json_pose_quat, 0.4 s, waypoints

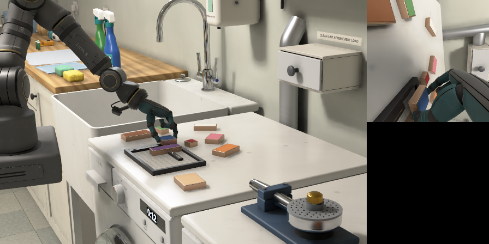R 467 -11 886, 12 -59 -80, 98 19 1, 23, tips 13 15 104, 13 63 105, 5 38 53. Base. Camera 127 -1579 1373, 23 93 -27, 97 -25 -4
{"arm": {"position": [0.467, -0.011, 0.886], "rotation": [0.247, 0.607, 0.729, -0.198], "gripper": 0.023, "thumb": [0.013, 0.015, 0.104], "index": [0.013, 0.063, 0.105], "middle": [0.005, 0.038, 0.053]}, "base": [0.000, 0.000, 0.000]}

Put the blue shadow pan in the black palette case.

{"arm": {"position": [0.467, -0.012, 0.876], "rotation": [0.247, 0.608, 0.729, -0.196], "gripper": 0.008, "thumb": [0.013, 0.026, 0.102], "index": [0.014, 0.051, 0.103]}}
